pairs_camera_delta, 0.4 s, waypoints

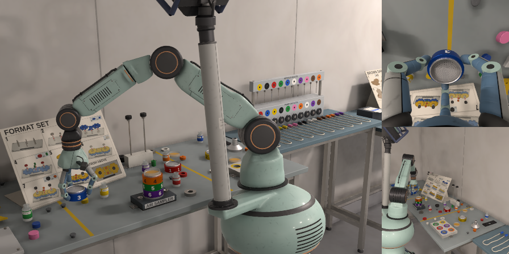R -376 211 1475, 2 96 27, -100 4 -8, 65, tips 0 -40 146, 36 20 146, -36 20 146. Base. Camera 1539, -2 -96 -27

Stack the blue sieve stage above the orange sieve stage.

position x=+139 y=-69 z=+47 rotation rx=+0.0 ry=+0.1 rz=-0.3 grip=-15 thumb thumb_x=+0 thumb_y=+13 thumb_z=-3 index index_x=-18 index_y=-10 index_z=-5 middle middle_x=+19 middle_y=-10 middle_z=-6 | base forward=+0 left=+0 turn_left=+0.0
